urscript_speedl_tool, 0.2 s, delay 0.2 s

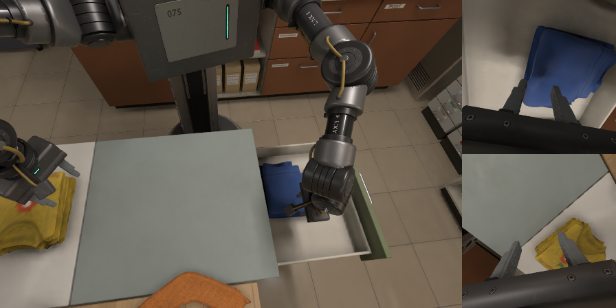R -355 501 174, 0 100 1, -40 0 -92, 64. L 243 726 202, -2 99 16, -12 -16 98, 42. Base. Camera 1523, 2 89 46, 100 -3 0

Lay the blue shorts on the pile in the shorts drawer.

speedl(in_tool([0.000, 0.000, 0.000, 0.00, 0.00, 0.00]), a=5) # right
rq_move(107) # right
speedl(in_tool([-0.095, 0.069, -0.068, 0.15, -0.01, -0.05]), a=5) # left
rq_move(157) # left
set_base([0.000, 0.000, 0.00])
